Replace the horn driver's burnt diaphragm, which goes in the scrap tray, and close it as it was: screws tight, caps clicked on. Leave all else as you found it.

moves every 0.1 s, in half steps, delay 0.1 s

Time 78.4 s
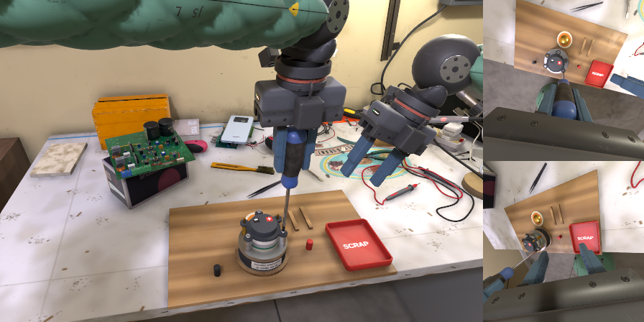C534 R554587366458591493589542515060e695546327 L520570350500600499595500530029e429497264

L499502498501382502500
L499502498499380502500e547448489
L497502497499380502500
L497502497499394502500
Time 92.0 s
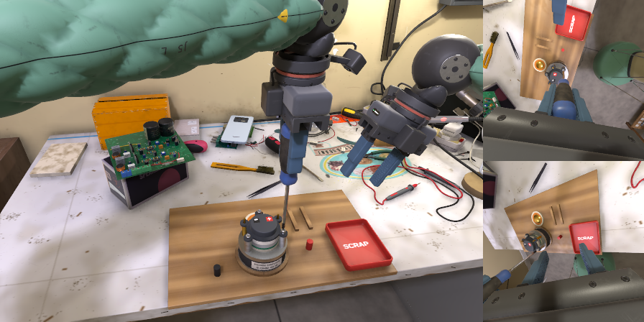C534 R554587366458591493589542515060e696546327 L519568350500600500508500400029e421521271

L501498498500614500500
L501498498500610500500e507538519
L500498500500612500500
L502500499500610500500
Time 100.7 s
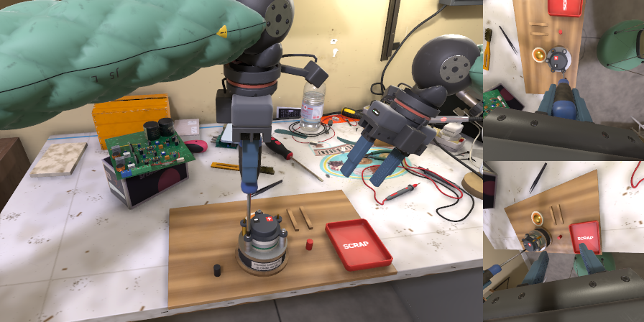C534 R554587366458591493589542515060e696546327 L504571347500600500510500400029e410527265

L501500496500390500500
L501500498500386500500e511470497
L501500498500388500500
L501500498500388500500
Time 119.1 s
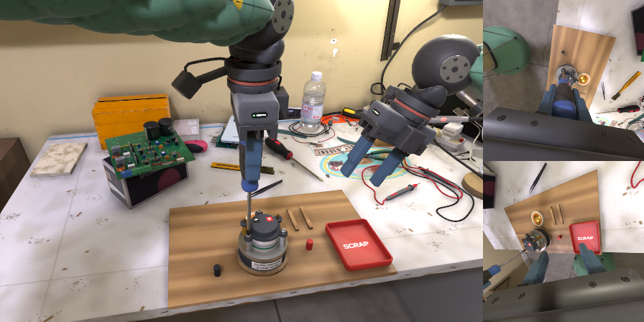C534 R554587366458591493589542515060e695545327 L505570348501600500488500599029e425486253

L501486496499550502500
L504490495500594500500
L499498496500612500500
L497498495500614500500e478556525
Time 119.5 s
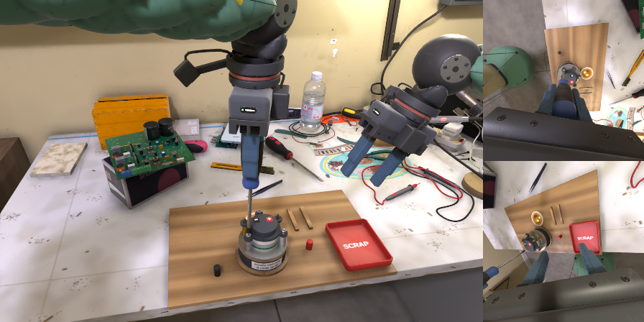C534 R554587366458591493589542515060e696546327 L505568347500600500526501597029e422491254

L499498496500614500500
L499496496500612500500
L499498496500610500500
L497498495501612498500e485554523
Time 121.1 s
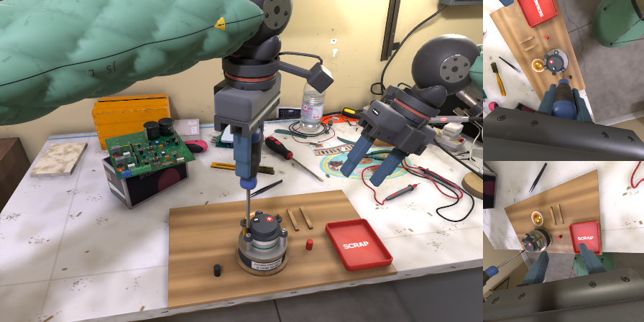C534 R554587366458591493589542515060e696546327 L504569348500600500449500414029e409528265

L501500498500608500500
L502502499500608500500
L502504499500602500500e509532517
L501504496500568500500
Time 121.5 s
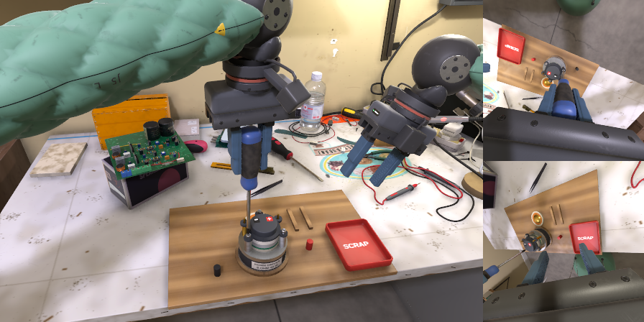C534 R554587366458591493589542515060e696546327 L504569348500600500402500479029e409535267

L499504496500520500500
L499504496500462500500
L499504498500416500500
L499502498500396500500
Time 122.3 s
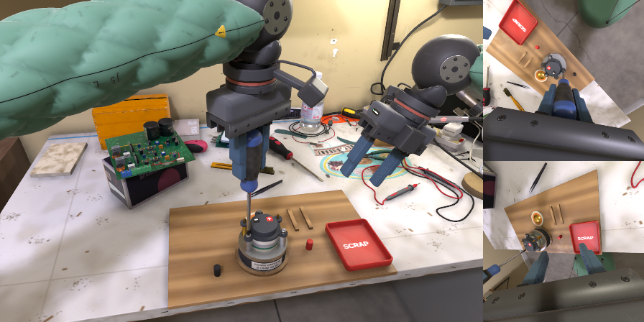C534 R554587366458591493589542515060e696546327 L504570348500600500433500426029e409531266

L499502496500390500500
L499502496500386500500
L501502496500384500500
L501502496500384500500e513468498
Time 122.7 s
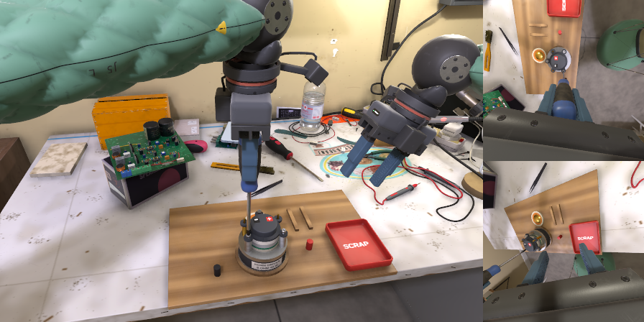C534 R554587366458591493589542515060e696546327 L504570347500600500508500400029e410524264

L501502496500386500500
L501502496500388500500
L501502498500386500500
L501502498500386500500e518466497
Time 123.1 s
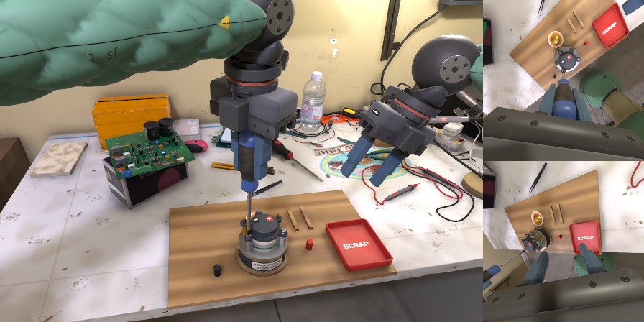C534 R554587366458591493589542515060e696546327 L505570347500600500581500441029e412516262

L499502498500386500500
L499502498502384501500
L499502498500386500500e522460496
L499502498499386502500
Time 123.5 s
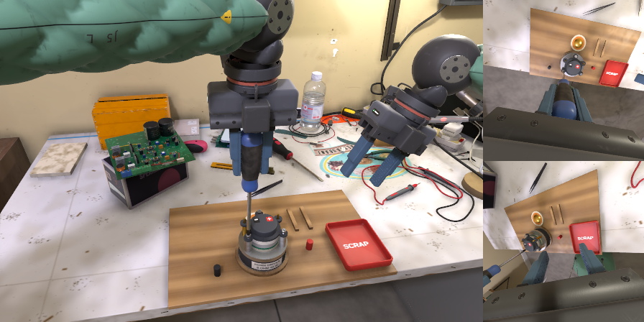C534 R554587366458591493589542515060e696546327 L505570347501600500594500533029e415505258

L499502498499386502500
L499502498499386502500
L499502498499384502500e535456496
L499502498499382502500
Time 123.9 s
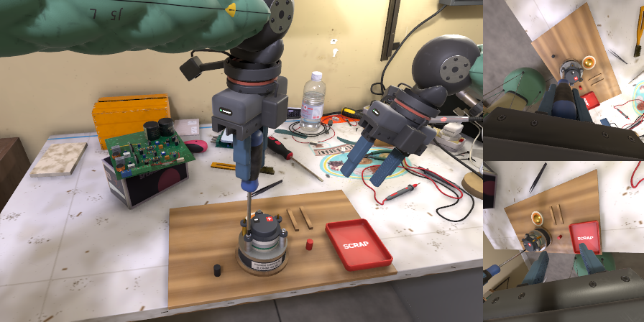C534 R554587366458591493589542515060e696546327 L505570348500600500548500588029e419497256

L497502497499412502500
L497502495499458502500
hold
hold
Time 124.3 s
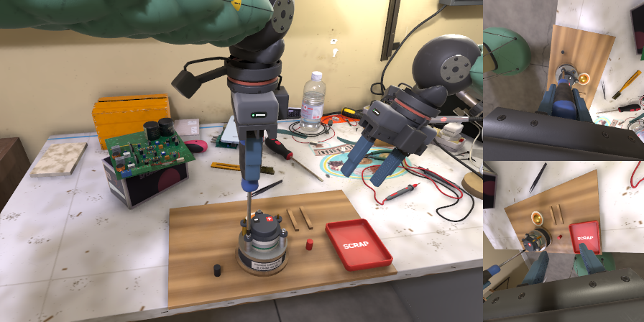C534 R554587366458591493589542515060e695546327 L505570348500600500488500599029e424489253

hold
L497494497
L499486496499508502500
L499486496499548502500
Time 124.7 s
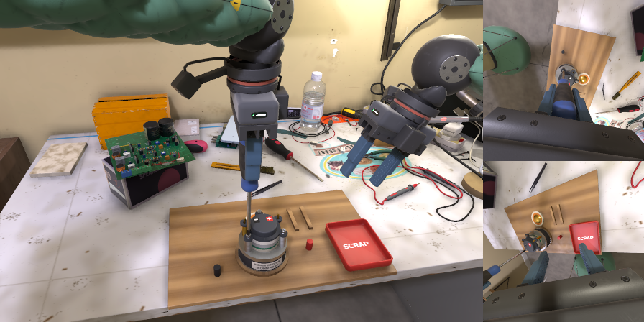C534 R554587366458591493589542515060e695546327 L505570348501600500488500599029e423489253

L502490494500594500500
L501498496500610500500e477556527
L499498496500614500500
L499496496500610500500
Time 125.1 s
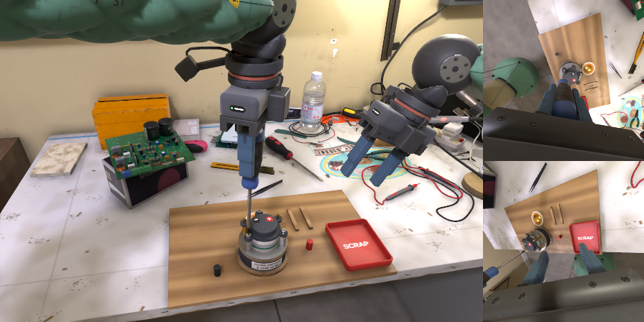C534 R554587366458591493589542515060e696546327 L505568347500600500545500589029e419496255

L499498496501612498500
L499498496500612500500e485554521
L497498497500614500500
L499496498500614500500e491550522
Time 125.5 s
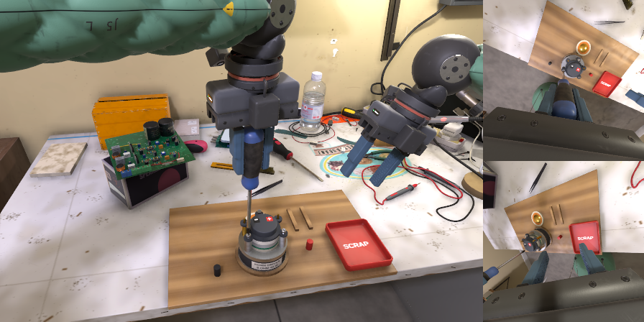C534 R554587366458591493589542515060e696546327 L505569347500600500596500527029e415506258

L499498498500612500500
L497498497500612500500
L497498497500612500500e496546520
L499496498500614500500
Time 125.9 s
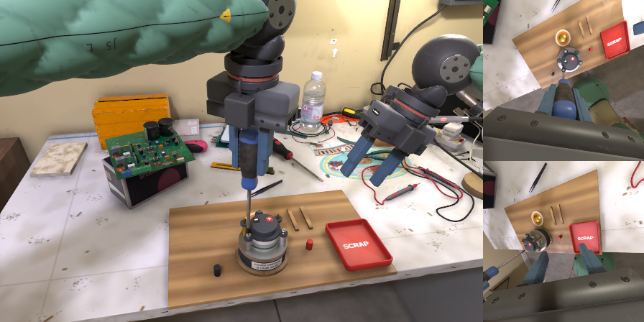C534 R554587366458591493589542515060e696546327 L505569347500600500583500445029e412516261

L499496498500614500500
L498498499498612499500e501542519
L498498499498612499500
L500498500500610500500
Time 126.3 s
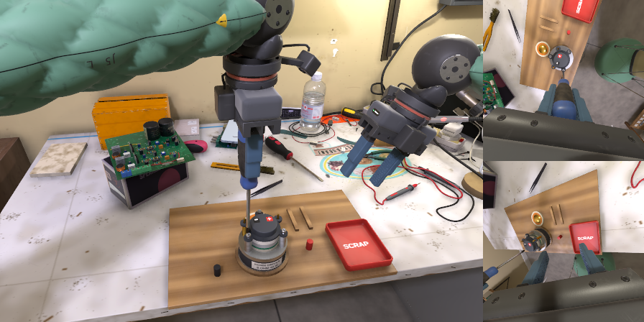C534 R554587366458591493589542515060e696546327 L504568347500600500512500401029e410524264

L501498498500608500500
L501496498500606500500e502532513
L501498498500606500500
L501498498500608500500
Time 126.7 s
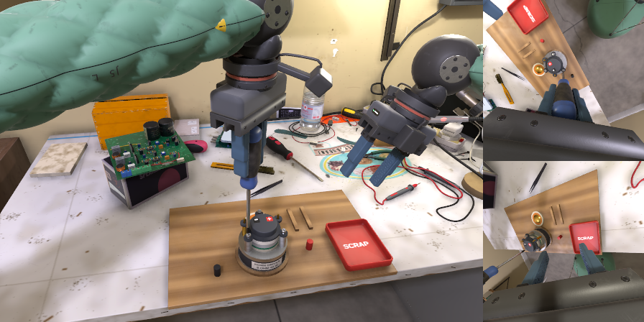C534 R554587366458591493589542515060e696546327 L504569348500600500435500424029e409531266

L501502498500606500500
L501504498500606500500e506532514
L501504498500574500500
L501504498500530500500
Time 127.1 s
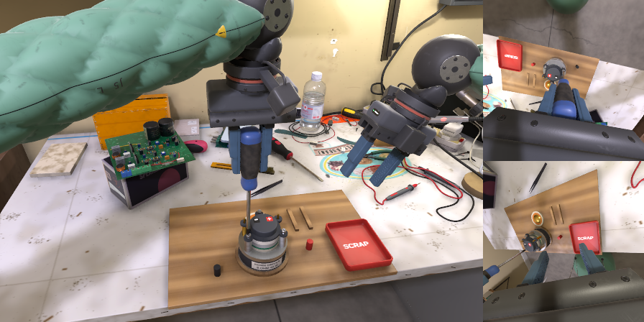C534 R554587366458591493589542515060e696546327 L504569348500600500400500494029e409537268

L499504498500474500500
L499504498500424500500
L497504495500398500500
L499502496500394500500e503480497
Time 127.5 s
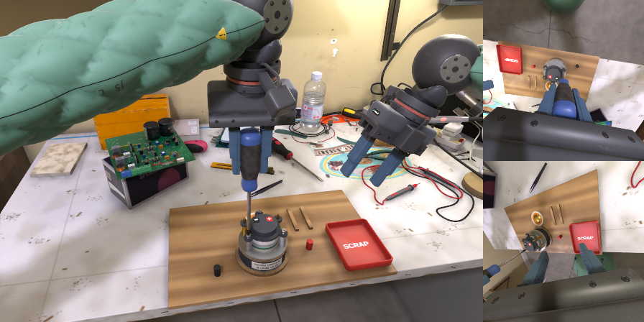C534 R554587366458591493589542515060e696546327 L504570348500600500402500481029e409537268

L499502496500392500500
L499502496499390502500
L499502496500392500500
L499502496500388500500e507476498
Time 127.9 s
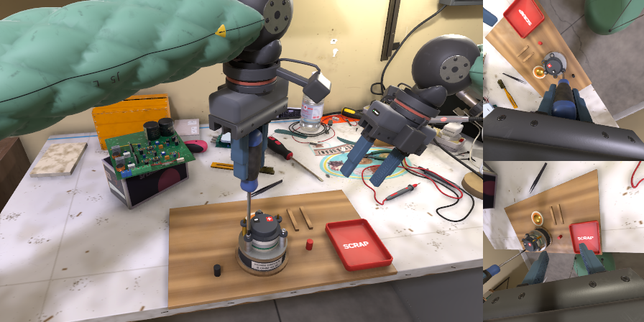C534 R554587366458591493589542515060e696546327 L504570348500600500444500417029e409531266

L499502496500390500500
L501502496500390500500
L501502496500388500500e511472497
L499502496500386500500
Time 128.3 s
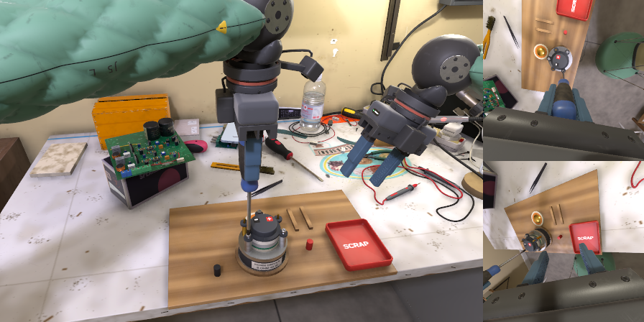C534 R554587366458591493589542515060e696546327 L505570347500600500524500403029e410525264

L499502496500384500500
L501502498500384500500
L501502498500386500500e517466499
L499502498500386500500
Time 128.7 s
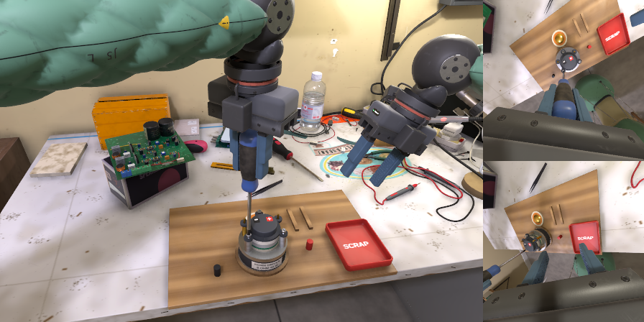C534 R554587366458591493589542515060e696546327 L505570347500600500589500454029e412517262

L499502498500386500500
L499502498499386502500
L499502498499384502500e524460497
L499502498501386502500
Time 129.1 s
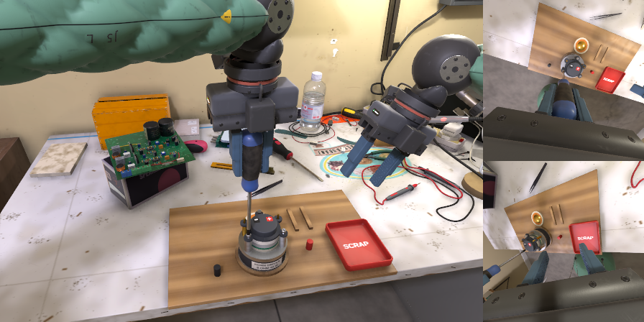C534 R554587366458591493589542515060e696546327 L505570347500600500593500536029e414508259

L499502498501384502500
L497502497500386500500e529456494
L497502497500384500500
L497502497500398500500
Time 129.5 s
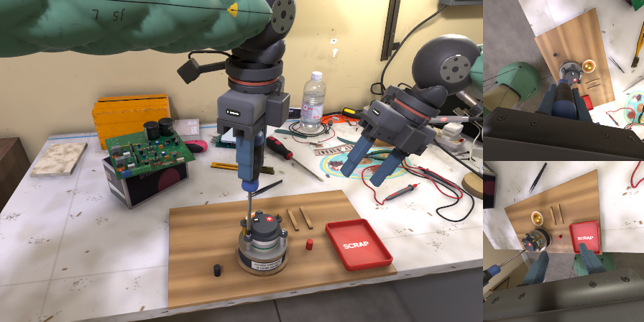C534 R554587366458591493589542515060e696546327 L505570348500600500535500594029e419497256

L497502497499444502500
hold
hold
L497494497
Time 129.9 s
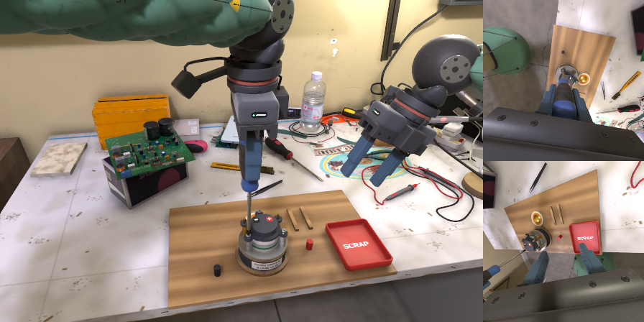C534 R554587366458591493589542515060e695546327 L505570348500600500488500599029e422491254

L497484497
L495466496499502502500
R497496495 L487454496501510502500
R488496492501500496500 L464460495502528501500
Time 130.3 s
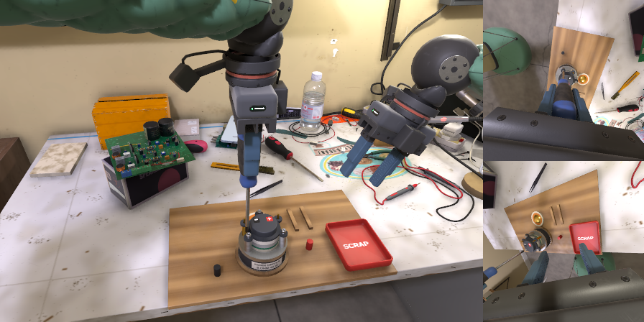C534 R554587366458591493589542515060e696546327 L504567348500600499489501599029e422490253

R470498489500500492500 L436470498501548498500
R444498483503500484500 L413480499499564498500
R423500479504500478500 L400484499500574500500
R410500473505500475500e384424568 L396484498500578500500
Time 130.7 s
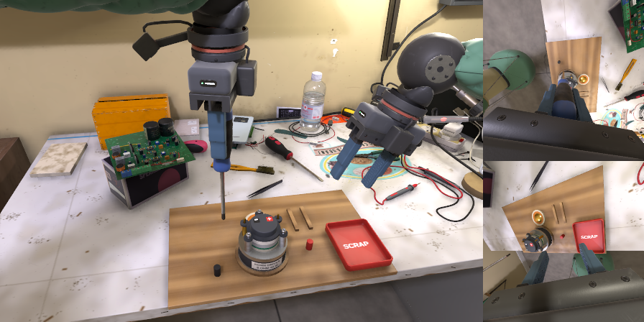C534 R548587364464593494592536516060e688540333 L492560348500600500522500597029e413494248

R405500470504500472500e367418567 L399484497500578500500
R405510470504500472500e358426562 L401486496499580502500
R409528471504500474500e354442557 L401484498501580502500
R420542474505500476500 L402486498502576501500
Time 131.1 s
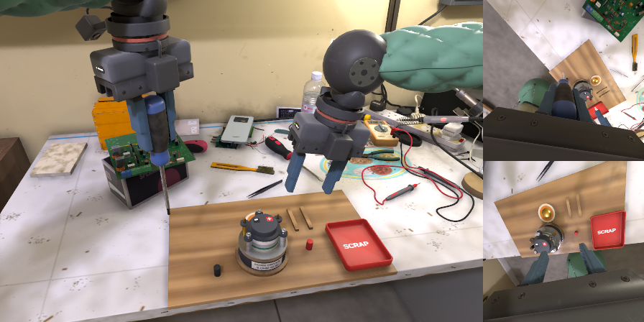C534 R528589358484599497597517517060e662523346 L470558347500600500573500568029e401504241

R431546479504500480500 L409486498500570500500e466538482
R453538484504500487500 L434490497500554500500e479528492
R474524490502500492500 L461490499500534500500e490520499
R491510495 L482492497499516502500
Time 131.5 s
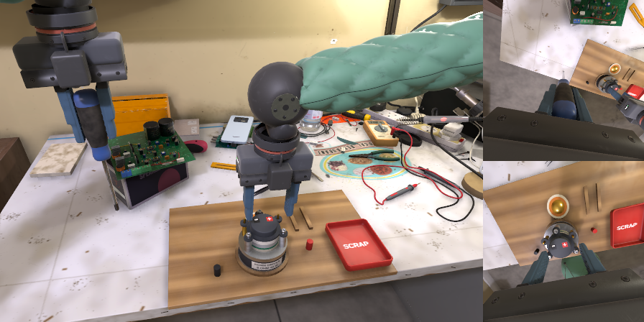C534 R513599354499600500599501517060e637517353 L451556347500600500597500524029e393510235

hold
hold
hold
hold
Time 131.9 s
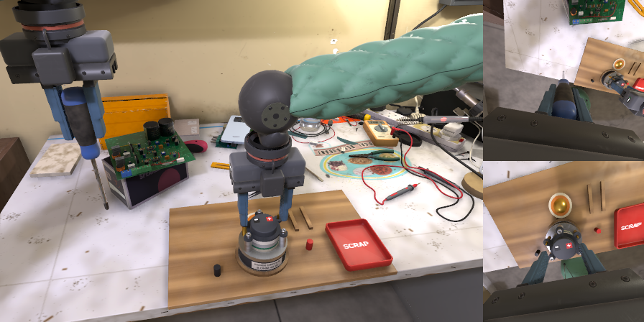C534 R511600353500600500599500517060e635517354 L448555347500600499599501517029e392511234

hold
R499504496
R501512496
R501518498
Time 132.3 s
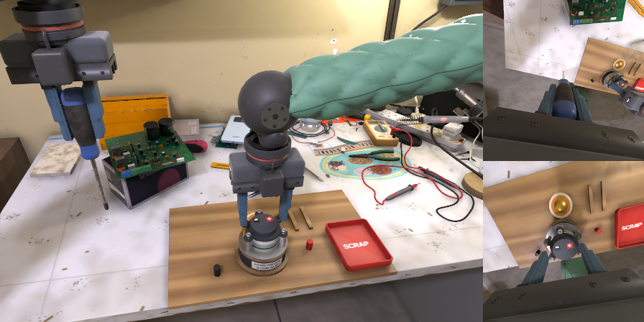C534 R511601353500600500599500517060e634517354 L448555347500600499598500517029e392511234

R500516500
R499508498
hold
hold
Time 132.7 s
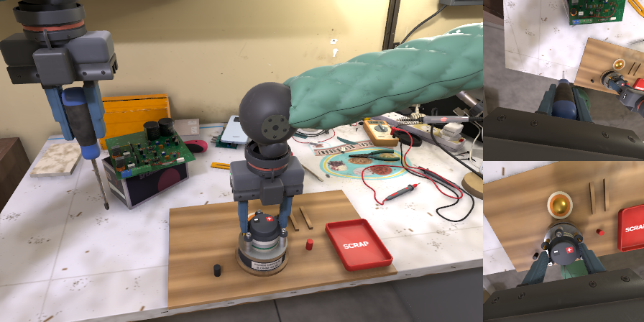C534 R511605353500600500599500517060e634519355 L448555347500600499598500517029e392511234

R501496498500500500460
R501496498500500500460
R501496498500500500460
hold
hold
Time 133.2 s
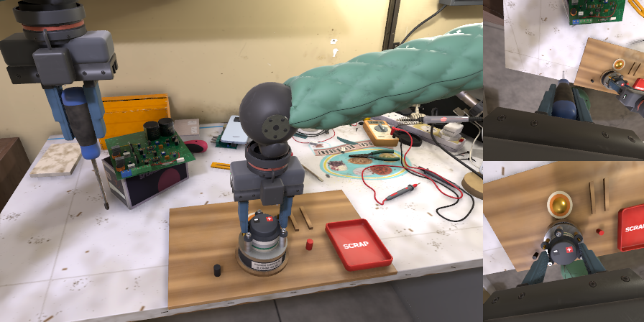C534 R512604353500600499599500517060e634519355 L448555347500600499598500517029e392511234

R499498498
hold
R499498498502500501490
R499498498502500501490
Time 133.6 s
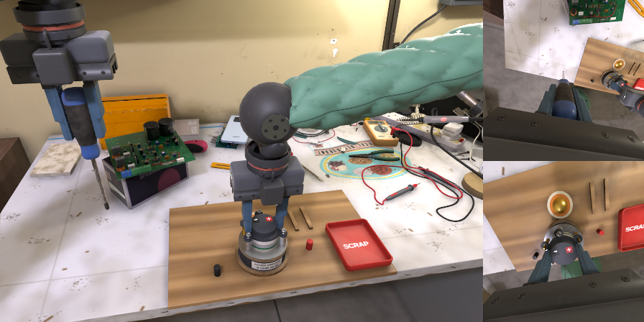C534 R512605353500600500599500517046e634519355 L448555347500600499598500517029e392511234

R501498498500500500490
hold
hold
hold
hold
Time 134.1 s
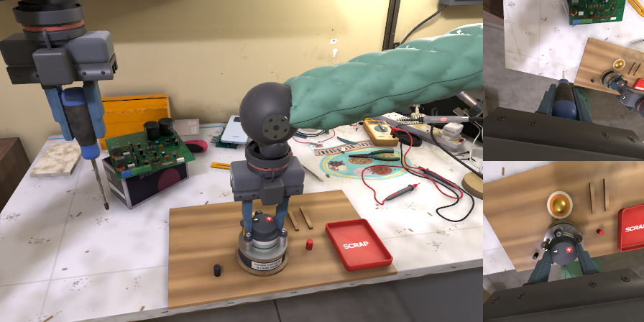C534 R512605353500600500599500517046e634519355 L448555347500600499598500517029e392511234

hold
R499494498
R499492498
R499490498
hold
R499494498
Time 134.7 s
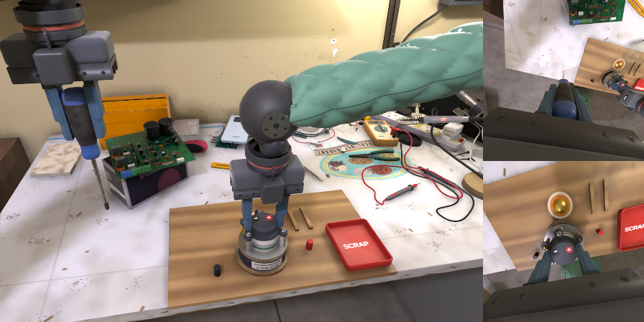C534 R511604353500600500599500517046e635519355 L448555347500600499598500517029e392511234

hold
hold
R501482498e489496501
R501470498e492488498
R499464496
